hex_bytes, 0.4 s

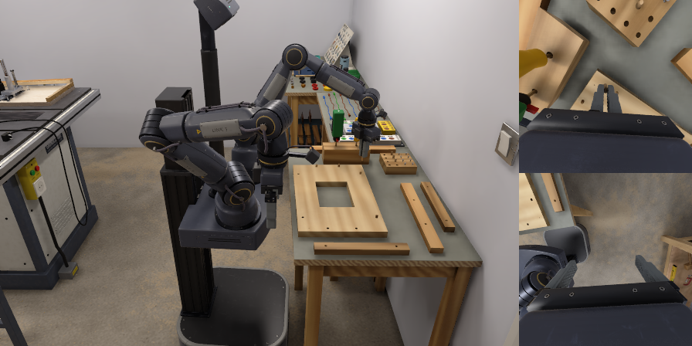R 22 538 781, 0 100 0, -10 0 -100, 110. L 394 719 1411, 1 100 1, 48 0 -88, 6. Base. Camera 810, -1 49 87, 100 2 0

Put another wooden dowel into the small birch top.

8008008008008008000003B766C7FC800800800FFF800800800
